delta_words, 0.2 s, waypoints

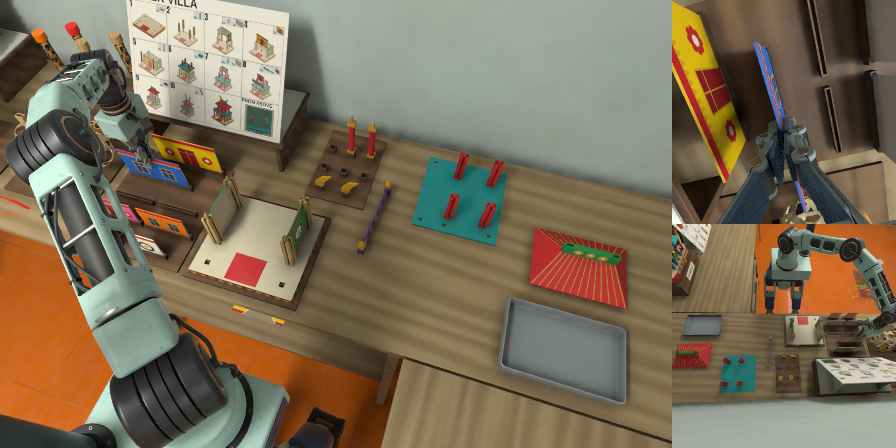R -494 860 733, 0 100 0, -31 0 -95, 2. Base. Camera 1745, -2 85 53, 100 3 0

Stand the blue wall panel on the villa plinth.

R right 2 up 25 ccw 1 close 2 B500500500
